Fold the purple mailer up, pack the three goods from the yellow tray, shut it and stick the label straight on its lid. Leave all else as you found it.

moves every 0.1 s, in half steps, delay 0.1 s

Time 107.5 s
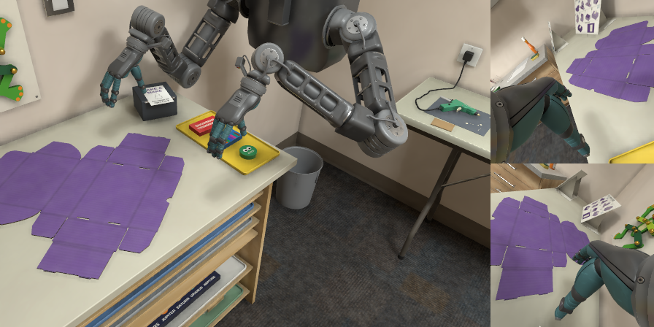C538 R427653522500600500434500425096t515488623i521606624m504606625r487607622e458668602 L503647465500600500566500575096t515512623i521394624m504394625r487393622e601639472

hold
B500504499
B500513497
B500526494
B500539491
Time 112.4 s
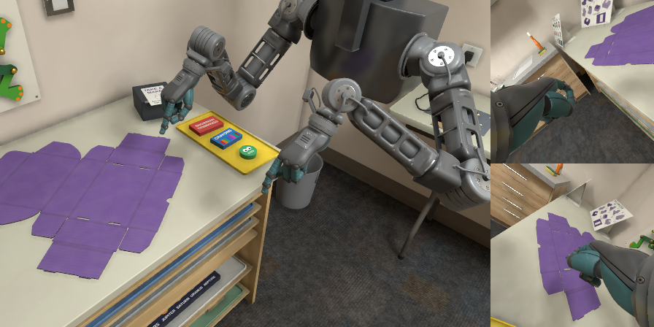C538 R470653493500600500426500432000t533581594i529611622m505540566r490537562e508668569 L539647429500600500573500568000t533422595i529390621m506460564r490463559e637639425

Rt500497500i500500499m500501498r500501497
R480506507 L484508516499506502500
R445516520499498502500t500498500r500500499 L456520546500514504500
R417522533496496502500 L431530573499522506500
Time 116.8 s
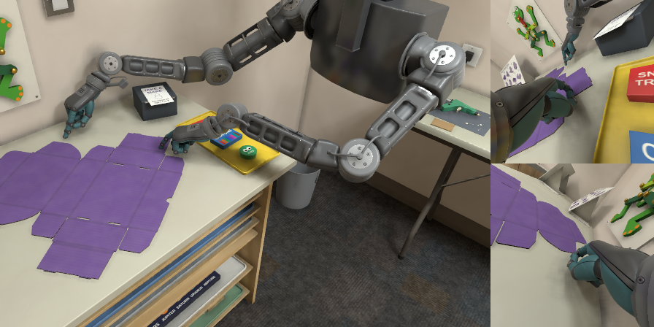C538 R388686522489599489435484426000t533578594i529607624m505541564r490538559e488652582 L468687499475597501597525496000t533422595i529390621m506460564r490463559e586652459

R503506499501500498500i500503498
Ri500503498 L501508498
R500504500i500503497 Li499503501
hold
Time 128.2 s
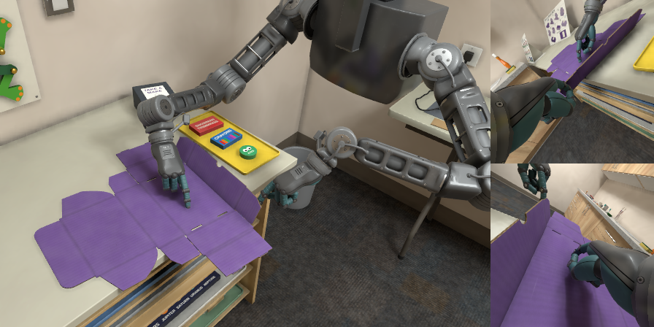C538 R471686456505599489539488409000t533578594i528610621m505541564r490538559e499656559 L539678440493600498593507535000t533422595i529390621m506460564r490463559e652639427

L459478470501520498500
L456478480501524498500
L456476489502526497500i500499500
L457476503500530496500
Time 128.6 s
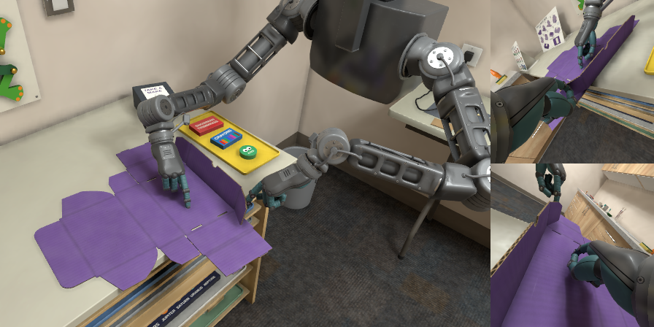C538 R471686456505599489539488409000t533578594i528610622m505541564r490538559e499656559 L531673435495600499598505521000t533422595i528392622m506460564r490463559e645637425

L460476514500532496500i501498500e448486491
L466482527501530494500i501497499
L474488534501528494500
Ri497481504 L482496540498528495500i501497499
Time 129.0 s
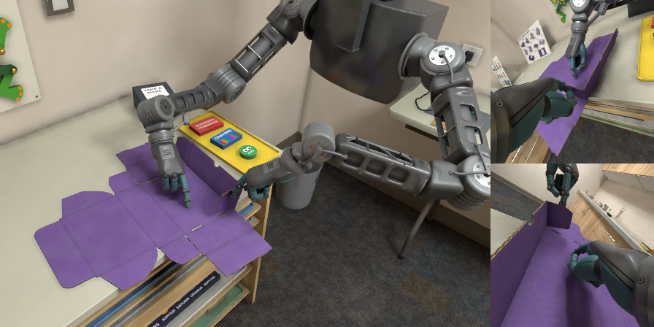C538 R471686456505599489539488409000t533578594i529609622m505541564r490538559e499656559 L524669436498600500600502502000t533422595i528392622m506460564r490463559e637636424

L489504544498526495500i502497498
Ri497482504 L498514545500522496500i502497499
L502520540500518496500i502498499
L505516528
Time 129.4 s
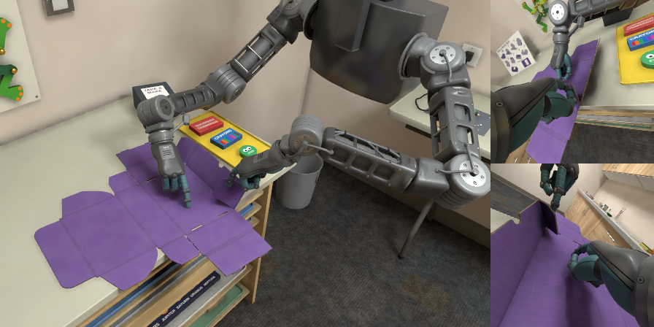C538 R471686456505599489539488409000t533578594i529609621m505541564r490538559e499656559 L521669444502600499599498484000t533422595i529389621m506460564r490463559e630636424

L502504508500504500500i501499499
L498472471502506504500i501500500
L494446437502510508500i500501500
L496444413505510512500
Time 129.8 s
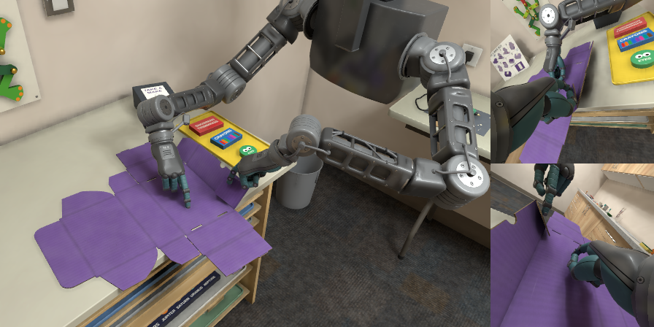C538 R471686456505599489539488409000t533578594i528610621m505541564r490538559e499656559 L520667444501600500597499477000t533422595i530388620m506460564r490463559e630634424

L498464407508506514500i499502501
Ri497482505 L489492409512492507500
L475512410516478500500
L465522411517472494500
